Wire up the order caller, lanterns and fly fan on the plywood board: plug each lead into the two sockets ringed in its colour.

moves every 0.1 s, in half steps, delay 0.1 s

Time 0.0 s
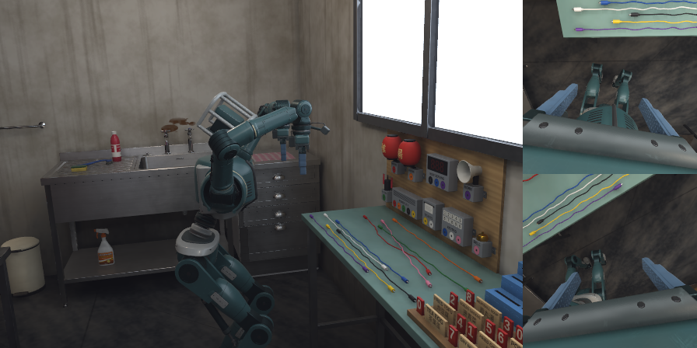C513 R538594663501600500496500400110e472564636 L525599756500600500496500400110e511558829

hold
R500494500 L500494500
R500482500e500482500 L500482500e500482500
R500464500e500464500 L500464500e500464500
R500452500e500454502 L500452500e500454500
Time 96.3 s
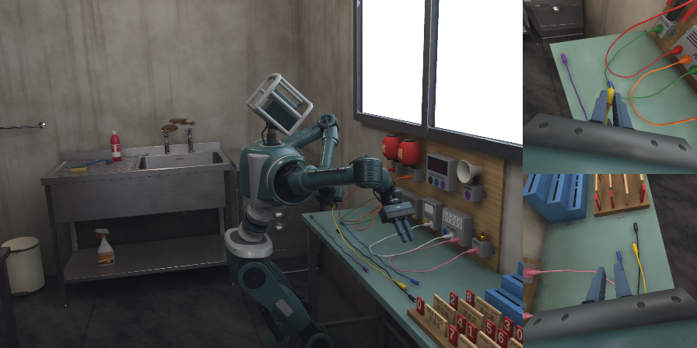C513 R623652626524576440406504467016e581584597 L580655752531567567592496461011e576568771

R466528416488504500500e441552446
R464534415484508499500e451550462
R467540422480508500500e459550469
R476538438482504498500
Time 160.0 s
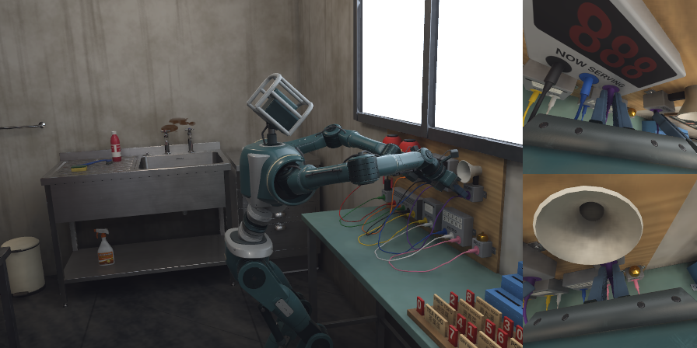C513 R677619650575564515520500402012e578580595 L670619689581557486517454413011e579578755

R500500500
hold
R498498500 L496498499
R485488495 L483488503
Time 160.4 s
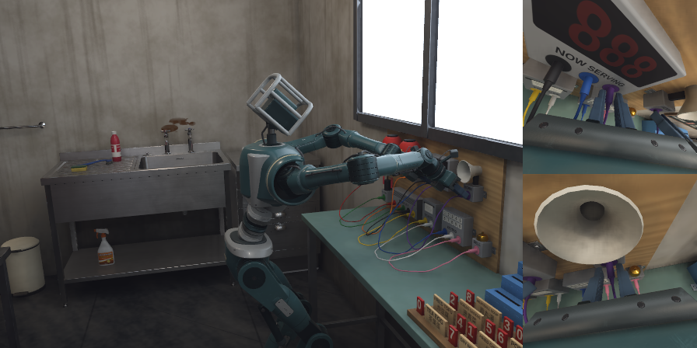C513 R677619650575564515520500402024e577580595 L670619688581557486518454413021e579578755

R469474494 L466476507
R449460492500500502500e466492477 L438464516
R433452491499502504526 L415460526502502500526
R426458491497502505500 L406468534502502502500
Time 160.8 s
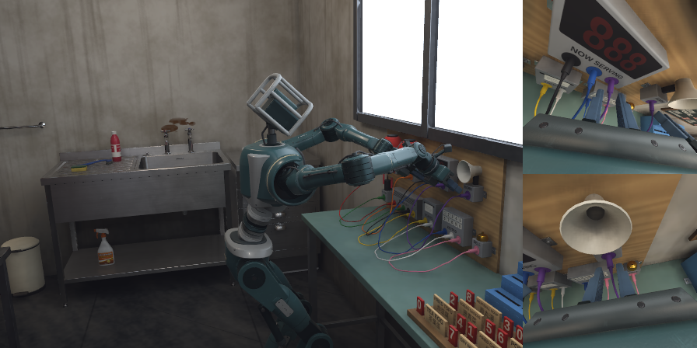C513 R669612648574565515520500402024e573580591 L660613691581557486517454413027e578572760

R424466493496502507500 L402484540501502504500e469446563
R420472494496502511500 L400502543501502506500
R415478495497502514500 L401516548500504510500
R411488488496502520500 L404532550499506516500
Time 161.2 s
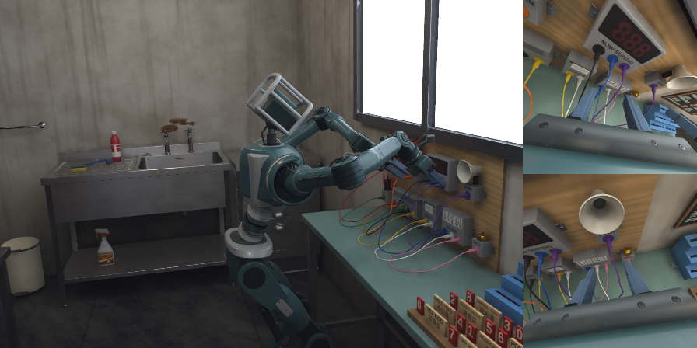C513 R652605647571570512518499402050e565580586 L638610699579559484516455412049e571560774

R411500478495500524500 L413542548496508522500
R425510475498498518500 L431540537494508519500
R450516476502498509500 L454528526495506513500
R473514482 L475516513496504507500
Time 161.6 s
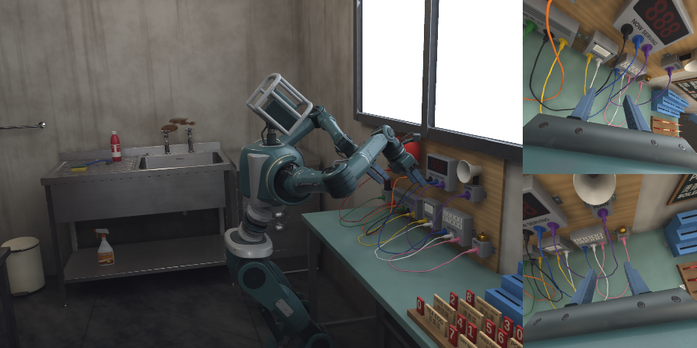C513 R635605643561578512519500402050e558585581 L622618708570568478517454413049e567560789

hold
L500502500500500502500
hold
hold
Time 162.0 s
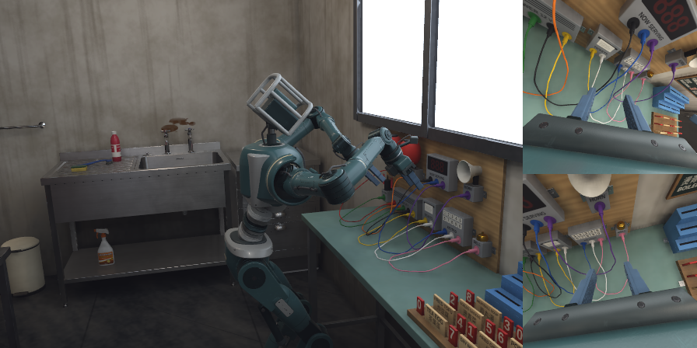C513 R633607641561578512519500402050e555589579 L620619709568569476517453413049e566561792

hold
hold
hold
hold
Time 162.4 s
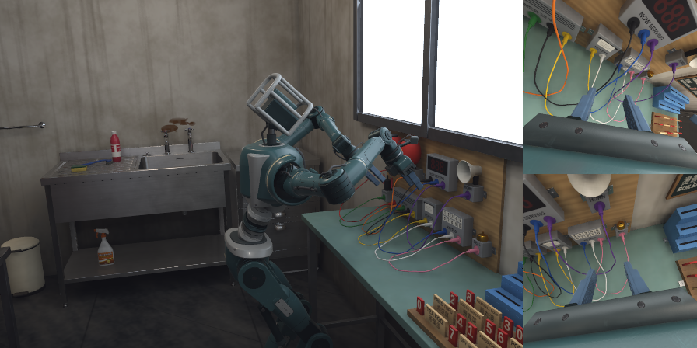C513 R633607641561579512519500402050e555589579 L620619709568569476517453413049e566561792

hold
hold
hold
hold
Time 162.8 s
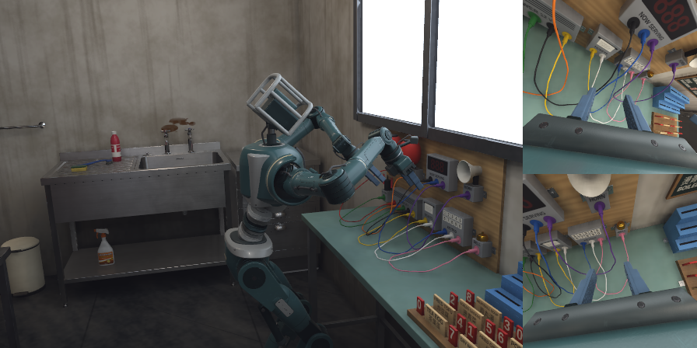C513 R633607641561579512519500402050e555589579 L620619709568569476517453413049e566561792

done
